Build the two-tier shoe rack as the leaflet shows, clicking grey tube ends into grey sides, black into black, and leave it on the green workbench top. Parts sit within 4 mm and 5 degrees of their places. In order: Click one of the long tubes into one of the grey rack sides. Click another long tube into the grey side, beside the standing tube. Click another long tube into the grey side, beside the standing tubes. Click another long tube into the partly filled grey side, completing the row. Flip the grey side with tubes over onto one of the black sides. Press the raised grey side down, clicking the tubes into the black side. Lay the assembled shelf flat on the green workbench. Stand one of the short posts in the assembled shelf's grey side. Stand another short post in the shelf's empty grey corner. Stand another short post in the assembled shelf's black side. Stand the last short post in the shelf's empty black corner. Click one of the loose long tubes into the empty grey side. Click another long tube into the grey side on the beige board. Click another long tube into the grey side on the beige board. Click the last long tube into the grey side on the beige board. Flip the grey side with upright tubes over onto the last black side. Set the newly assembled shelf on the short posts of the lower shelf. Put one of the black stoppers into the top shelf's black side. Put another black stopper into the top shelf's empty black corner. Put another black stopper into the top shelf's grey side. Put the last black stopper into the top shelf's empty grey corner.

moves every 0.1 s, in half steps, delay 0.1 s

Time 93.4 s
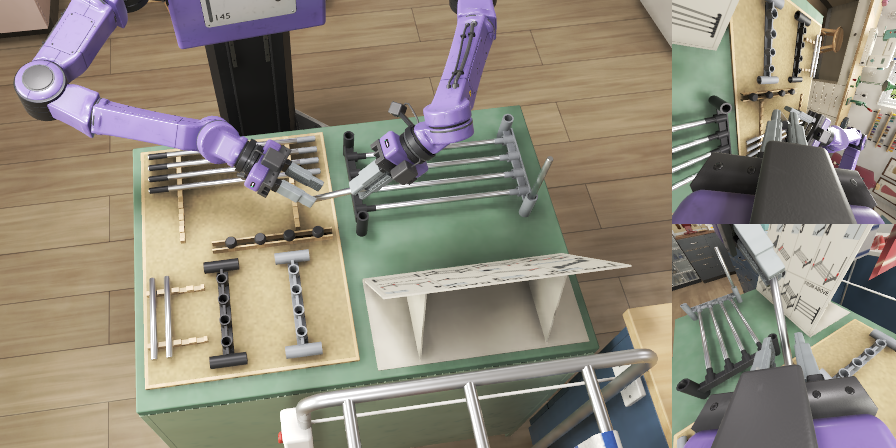C562 R488802430587533463462494408030e359775470 L509788423430567476431427499011e565755518

R484514470515562496500 L539492530495494491500e531496542
R491524454521574494500 L570486552493492483500e546492569
R483530443525578494489 L597480571489490477500e557494594
R463534435530576497500 L613476588487488472500
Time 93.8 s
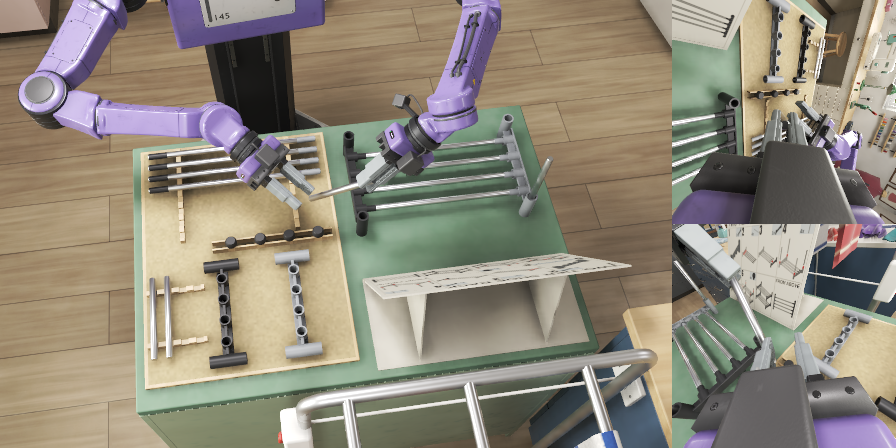C562 R485804425569537438433503426030e365786469 L516787428435570471427432499011e572753528

R432536429536570500500 L620476596489486468500
R400538422539562506500 L625476601490486466500
R375538419542552509500 L627478600492486465500
R356536417542540514500e458474509 L627480600492488465500
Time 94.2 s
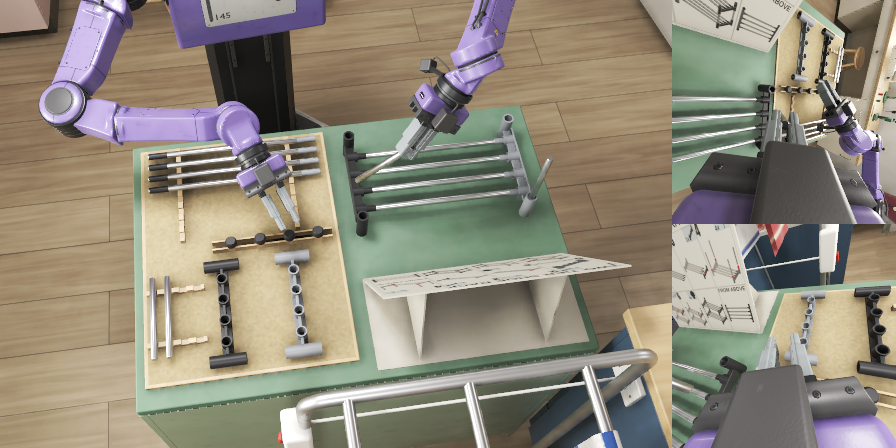C562 R473810412541552425409514461019e367787469 L537783445452578460416447497011e580754550

R345532420540528517500e446470514 L629480600493490463500
R341528425537518520500e445470518 L630480599495492464500
R340524427534514521500e448472519 L632480600496494462500
R341522429532510522500e462476515 L633482598500498462500
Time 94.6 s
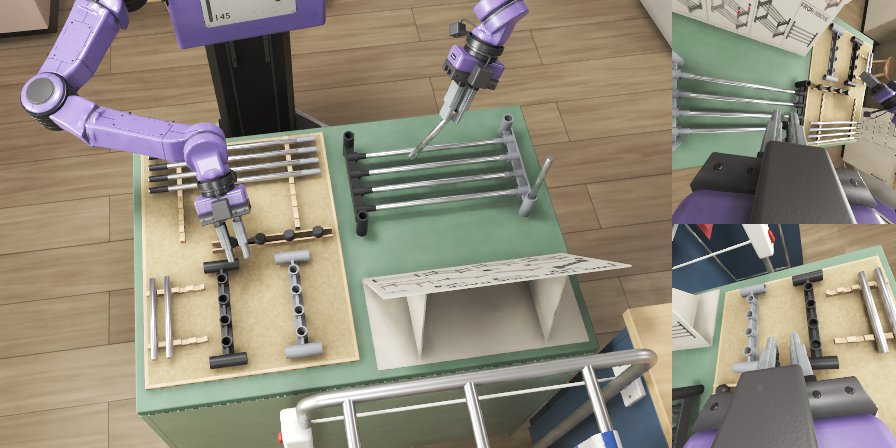C562 R447816398522572434403511479019e358782471 L559779462472584454407465493011e582761568

R349526436529508523500e475484510 L634484599501504461500
R371534446526506519500e486492506 L633486596503508462500
R404540460519504516500 L625492590504510464500
R442542477 L606504576503510470500
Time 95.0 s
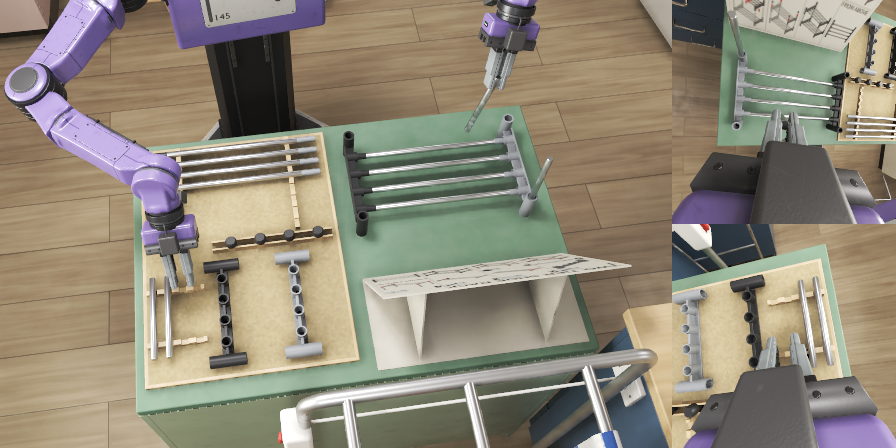C562 R422821387510584446401502485019e354780473 L581776479490588454401486495011e581769579

R474536490 L579516556504508478500
L550524535503506486500
R498510499 L524524519
R498502499 L508516506
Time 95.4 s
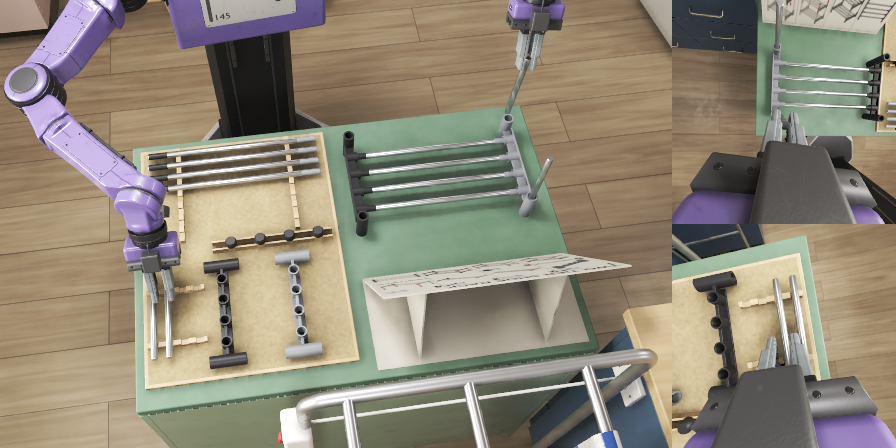C562 R417826385507586449401500485019e354781473 L594779489499589455400499500011e580773584

R500500500502500501500 L502506501501500498500
R500500500 L500500500
hold
hold
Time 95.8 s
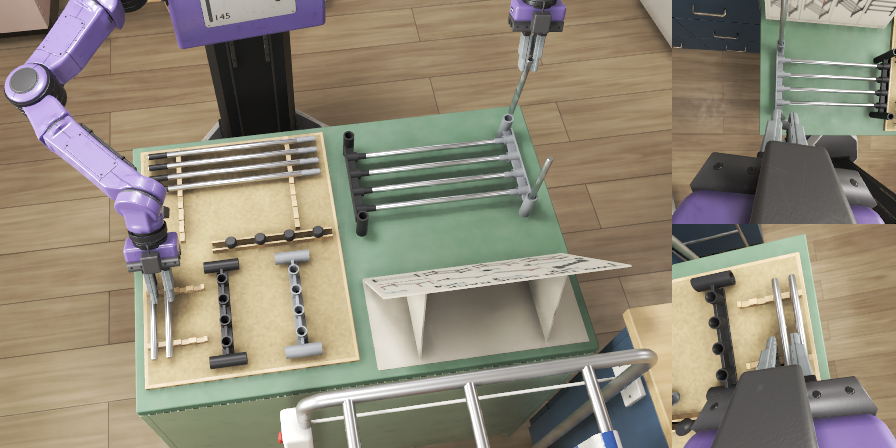C562 R417827385507586449401500485019e354781473 L594780489500590456400500500011e580774584

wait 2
R500516500 L500512500
R502534501 L500524500502500501500
R502550501498502499500 L500538500
R502550501e503522504 L501542498
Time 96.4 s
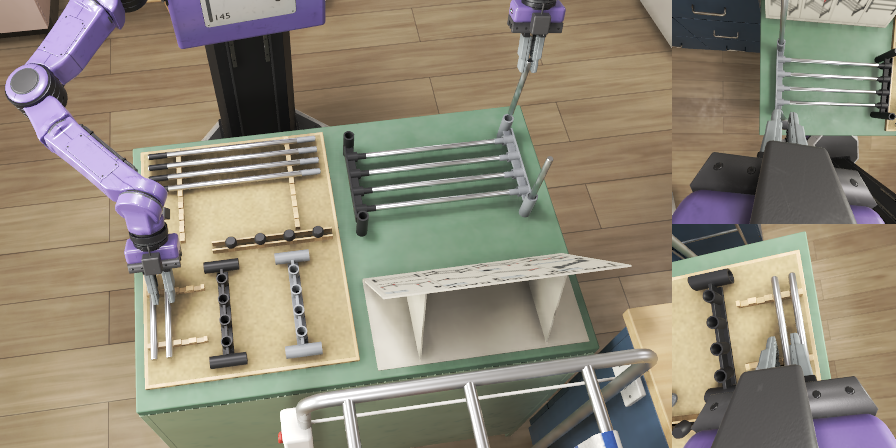C562 R417830385507586449401499485019e355782473 L594783489500590456400500500011e579775585

R500534500 L500546500
R499516502500500500481 L500544500
L497542501
L500534500
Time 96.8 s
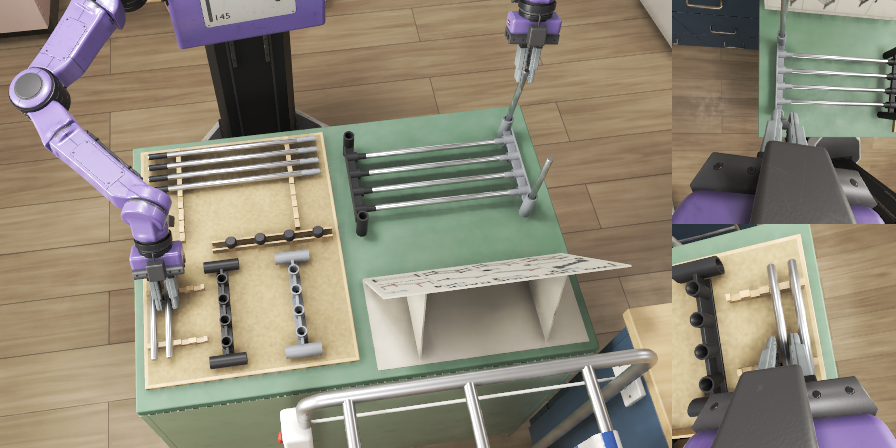C562 R417836385507586449401500486012e355784474 L595790489499590457400499500011e578777587

R500500500 L500522500
hold
hold
L500500500501500498500
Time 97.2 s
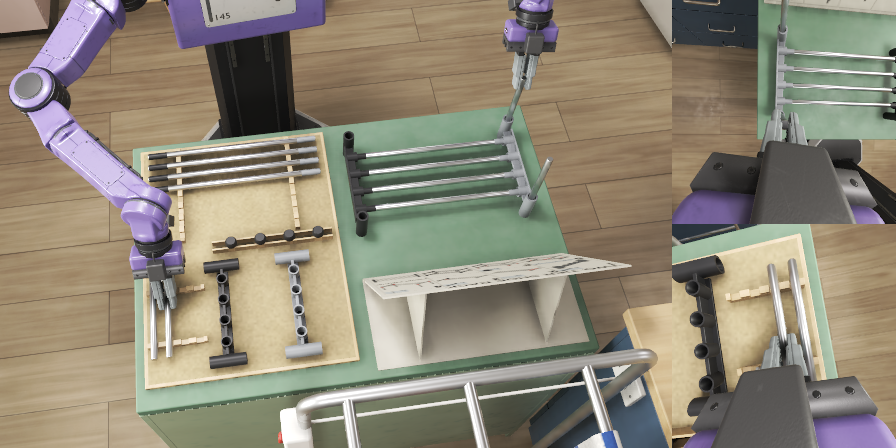C562 R417836385507586449401500486011e355784474 L595794489499590456400499500011e578778588

L500500500
hold
hold
hold
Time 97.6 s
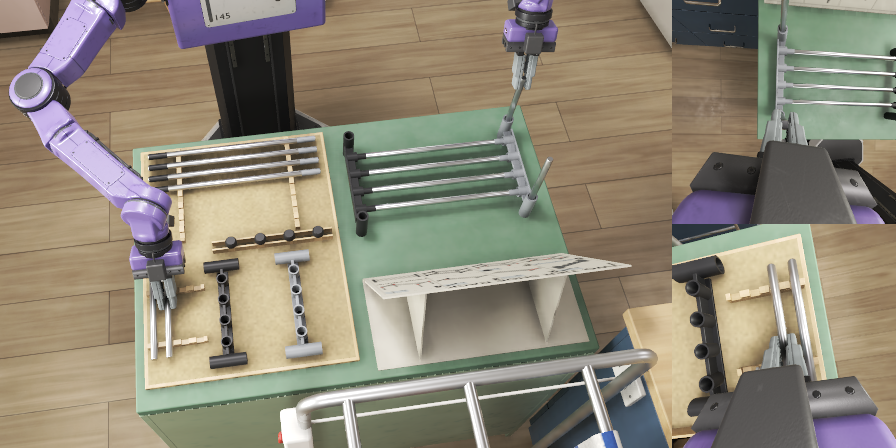C562 R417836385507586449401500486011e355784474 L594794489500590457400500500011e578778588

hold
L500502500
hold
hold
L500502500500500500519
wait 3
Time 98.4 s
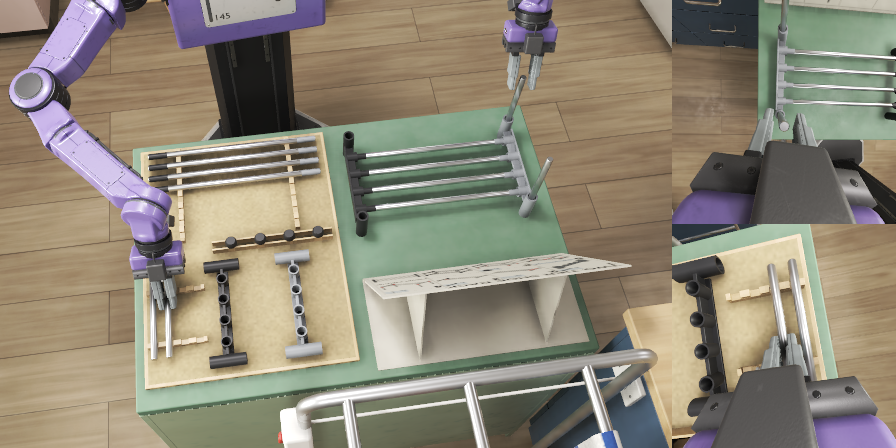C562 R417836385507586449401500486011e355784474 L595794489500590457400500500030e578778588

R500498500 L500498500
R500490500 L500484500
R500480500 L498468499
R505460503500498500500 L490442493501500503500
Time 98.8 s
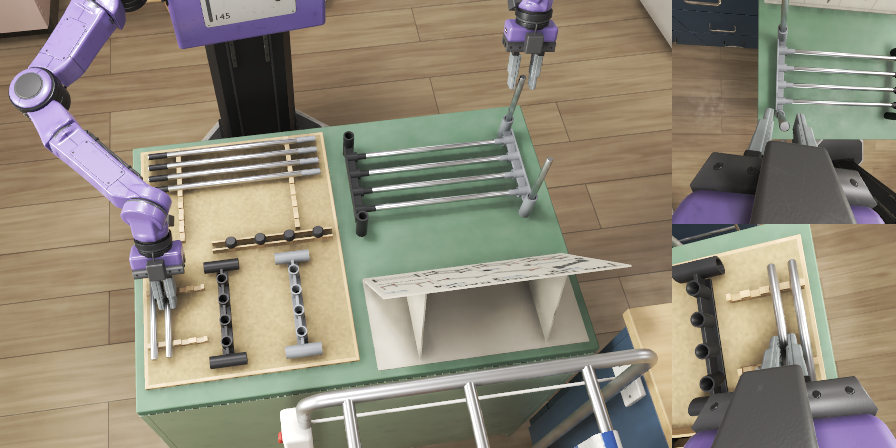C562 R417834385507586449401500486011e355783473 L595792489500590457400500500030e578777587

R512446508499496497500 L475428483499500506500
R536440522497486496500 L444430459498498517500
R562446537494476495500e495494502 L411446437499498526500
R599456557491464491500e496502503 L382464414501498534500
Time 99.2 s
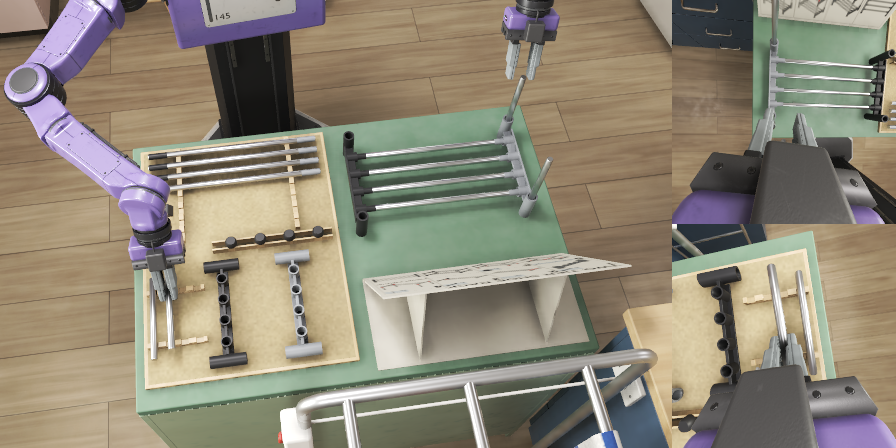C562 R422825388512585448402501480011e354780473 L587781483493590456400492499030e581771581

R623464571490456488500e502508501 L366478400501498538500
R638470582487450485500e505508498 L358484393502498541500
R641470589487446485500e511512496 L357486391504498542500
R642468591485446481500e513516495 L360484390507498541500
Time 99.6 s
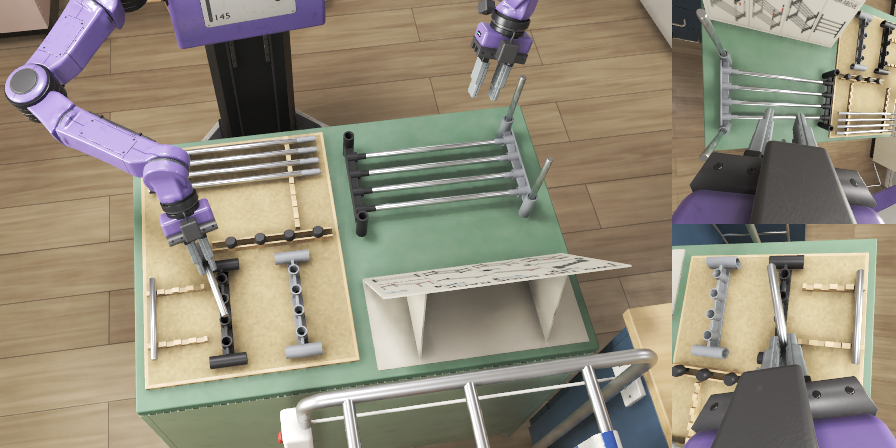C562 R444819402532579448412505454011e354782473 L564777465473587458405470498030e582760567

R642466593485446477500e519516494 L361484388509500540500
R639462594482446473500e517522497 L362484386514498540500e472448375
R636458595477444469500e517528497 L365484385517498537500e461454365
R626452592471446464500e514534503 L368484383522498537500
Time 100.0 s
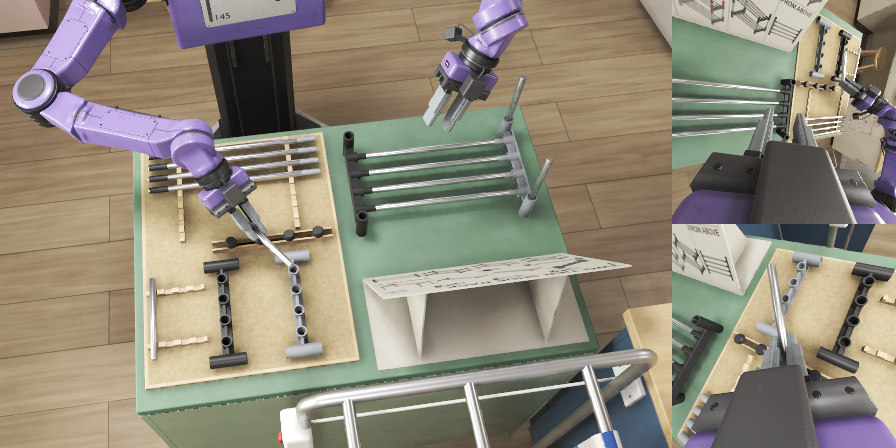C562 R468812418558568455432510427011e358785472 L540774446454582465414449493030e578750546

R615450589466450459500e510540507 L373486387523498536500
R595448579463456457500e503542512 L382496405521498530500
R574450567460462458500e501544516 L395510429517496524500
R552460549466472466500 L422520460510496516500
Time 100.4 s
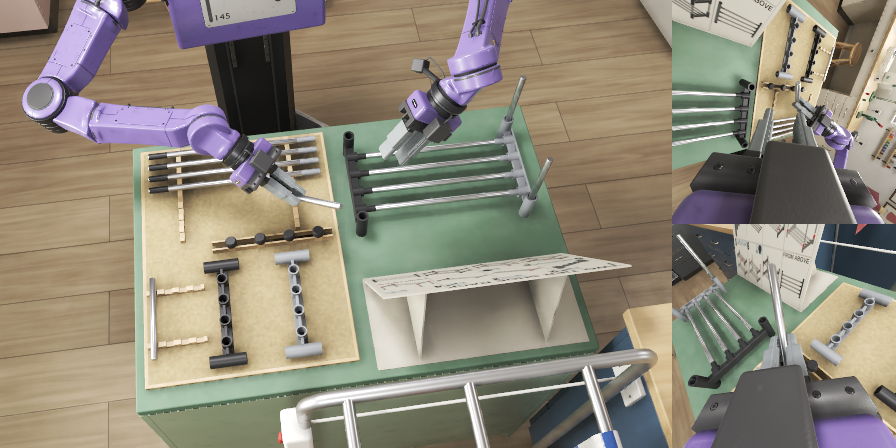C562 R485804432583543463457506410011e359792474 L520773429440576475425436485030e567746524

R533472534475482474500 L448522484505498509500
R518486518486490484500 L475516497
hold
hold
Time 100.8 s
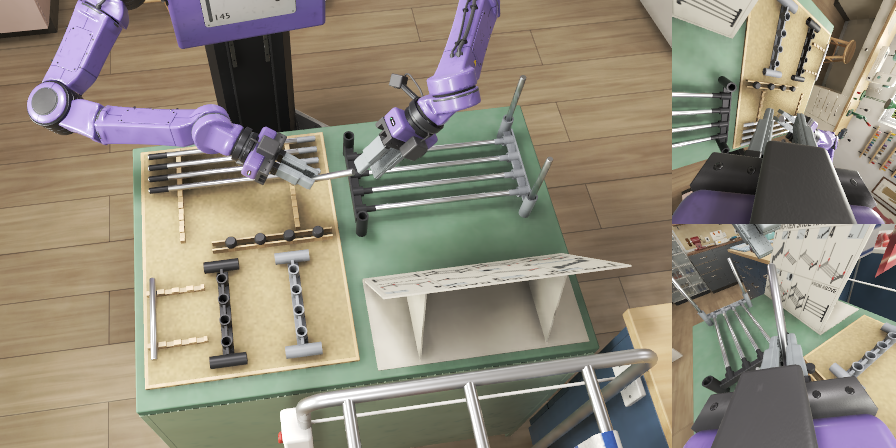C562 R490801437590528466465500406011e359796475 L513776426437574476428433483030e565747521

hold
hold
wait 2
L494504504
L488510505
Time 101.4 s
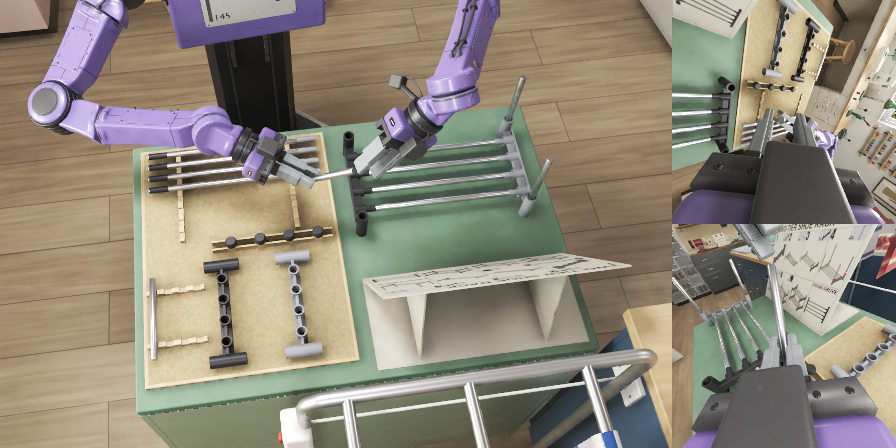C562 R490801436590528466465500406011e359796475 L513776426437574476428433483030e565747521

L478522509
L470530512
L462538515
L461536517
